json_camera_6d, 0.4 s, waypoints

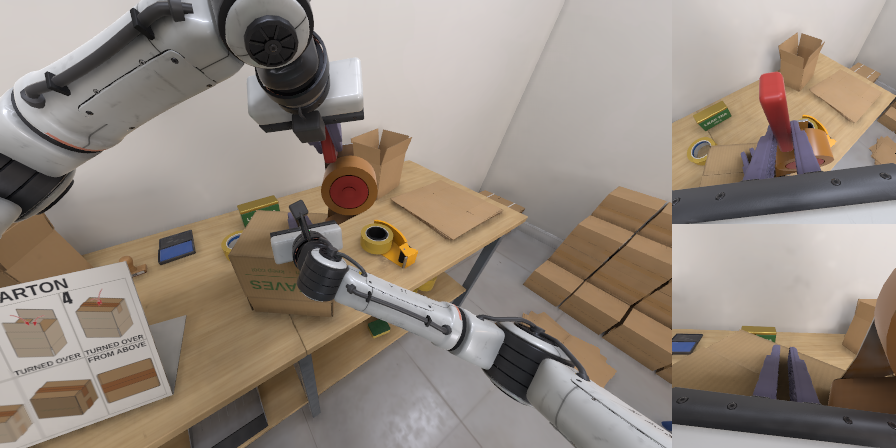R -98 -16 562, -30 -35 89, 95 -20 25, 14. L -13 -143 408, 15 3 99, 99 -7 -15, 22. Base. Camera 588, 0 -78 -63
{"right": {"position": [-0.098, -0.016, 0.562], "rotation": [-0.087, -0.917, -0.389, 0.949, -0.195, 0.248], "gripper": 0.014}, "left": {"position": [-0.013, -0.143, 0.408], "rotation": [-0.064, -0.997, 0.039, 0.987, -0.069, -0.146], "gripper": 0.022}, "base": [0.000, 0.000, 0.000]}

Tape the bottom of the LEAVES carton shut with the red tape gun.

{"right": {"position": [-0.097, -0.010, 0.569], "rotation": [-0.095, -0.925, -0.368, 0.950, -0.195, 0.243], "gripper": 0.014}, "left": {"position": [-0.030, -0.139, 0.416], "rotation": [-0.102, -0.993, 0.055, 0.978, -0.110, -0.179], "gripper": 0.000}, "base": [0.000, 0.000, 0.000]}
